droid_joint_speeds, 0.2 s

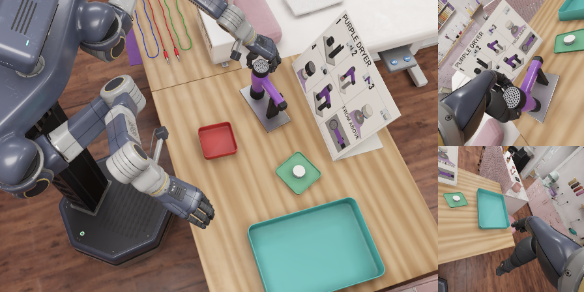R joints -60 94 53 106 -77 -98 -41, 474 -136 390, 0 0 -100, 100 0 0, 96, tips 15 -12 123, 21 106 124, 4 106 125, -13 107 122, -28 104 102. L joints 81 103 -109 95 79 -38 37, 497 444 185, -1 0 -100, -98 -22 1, 52, tips 15 -12 124, 21 -80 126, 4 -79 126, -12 -74 122, -28 -76 109. Torso joints 627. Base. Camera 643 -412 1450, -13 39 -91, 94 34 1

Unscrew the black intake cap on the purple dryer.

[0.00, -0.01, 0.02, 0.01, 0.01, 0.01, 0.00, 0.00, 0.000, 0.000, 0.000, 0.000, 0.000, 0.000, 0.000, 0.000, 0.000, 0.000, 0.000, 0.000, 0.000, 0.000, 0.000, -0.23, -0.40, 0.41, 0.20, -1.29, -1.37, 2.13, 0.62, 0.000, 0.000, 0.000, 0.000, 0.000, 0.000, 0.000, 0.000, 0.000, 0.000, 0.000, 0.000, 0.000, 0.000, 0.000, 0.005, 0.000, 0.000, 0.00]
